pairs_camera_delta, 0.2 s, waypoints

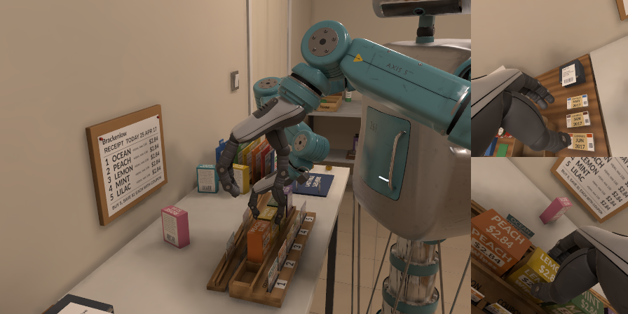R 83 158 1010, 4 96 29, -93 -7 36, 32, tips 16 21 125, 21 68 126, 4 68 126. L 32 41 607, 3 95 30, 99 -7 14, 55, tips 15 -12 124, 21 -81 126, 4 -82 126. Base. Camera 1406, -3 -95 -30

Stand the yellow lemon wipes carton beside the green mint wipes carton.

R: position x=+0 y=+1 z=+0 grip=+4 thumb thumb_x=+0 thumb_y=-2 thumb_z=+0 index index_x=+0 index_y=+3 index_z=+0 middle middle_x=+0 middle_y=+3 middle_z=+0 | L: grip=-1 thumb thumb_x=+0 thumb_y=+0 thumb_z=+0 index index_x=+0 index_y=+0 index_z=+0 middle middle_x=+0 middle_y=+0 middle_z=+0 | base forward=+0 left=+0 turn_left=+0.0
